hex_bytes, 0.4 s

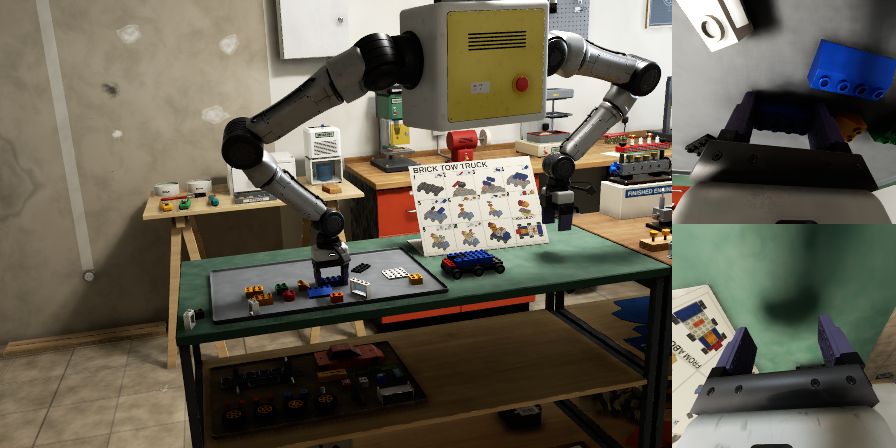R 634 514 1787, 0 100 0, 22 0 -98, 77. L -46 598 1616, 0 100 0, -97 0 -24, 63. Camera 1436, -1 26 97, 100 6 0

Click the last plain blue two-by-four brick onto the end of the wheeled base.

8008008008008008002E87F97F97F68008008006EC
